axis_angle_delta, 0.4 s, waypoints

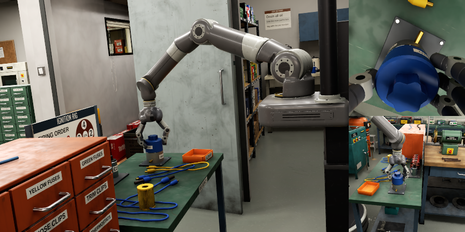R 725 -194 102, 0 0 -100, 90 43 0, 77, tips 0 -51 176, 30 40 178, 0 50 178, -30 40 178. Base. Camera -45 1403 502, 37 -91 -16, -93 -36 -9

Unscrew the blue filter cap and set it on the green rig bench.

position: -0.1 0.0 0.3; rotation: 0.01 0.01 1.00 48.3; gripper: 6.3; thumb: 0.0 3.0 -0.6; index: 0.0 -1.3 -0.2; middle: 0.0 -2.0 -0.2; ring: 0.0 -1.2 -0.2
base: 0.0 0.0 0.0
